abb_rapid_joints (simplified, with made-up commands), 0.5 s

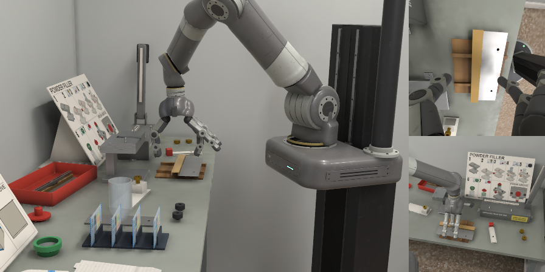R joints -13 41 -74 121 27 69 97, 347 -317 70, -6 2 -100, -92 38 6, 103, tips 0 -69 176, 30 125 157, 0 58 178, -30 125 157. Torso joints 690. Base. Camera 819 1273 493, -32 -92 -22, -94 33 2
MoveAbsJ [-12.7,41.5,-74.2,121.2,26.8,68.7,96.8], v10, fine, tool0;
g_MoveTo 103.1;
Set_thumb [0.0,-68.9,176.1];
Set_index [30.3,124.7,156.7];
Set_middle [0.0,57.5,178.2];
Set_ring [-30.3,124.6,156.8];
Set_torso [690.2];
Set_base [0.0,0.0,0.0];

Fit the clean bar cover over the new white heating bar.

MoveAbsJ [-12.8,41.4,-74.2,121.3,26.9,68.5,96.8], v10, fine, tool0;
g_MoveTo 64.5;
Set_thumb [0.0,-52.2,176.1];
Set_index [30.3,124.6,157.1];
Set_middle [0.0,33.2,160.7];
Set_ring [-30.3,124.1,157.1];
Set_base [-0.1,0.0,0.0];
